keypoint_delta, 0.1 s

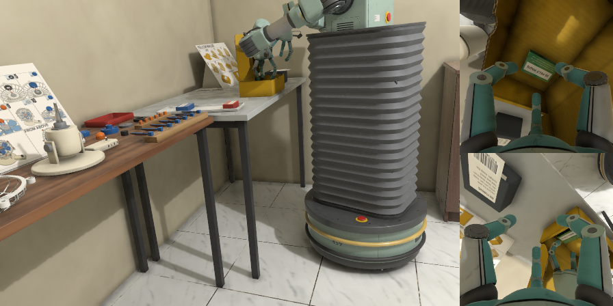R 262 103 2005, -24 94 24, -27 17 -95, 75, tips 0 -46 147, 39 23 147, -39 23 146. L 159 192 1880, 0 100 0, -80 0 -60, 70, tips 0 43 146, 37 -22 147, -38 -22 146. Base. Camera 1029, -3 30 95, 100 10 0

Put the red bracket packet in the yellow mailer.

R500500500502499504499501496t500499500i500500500m500500500 L501467501496500496503500501t500500500i500500500m500500500 B500500500
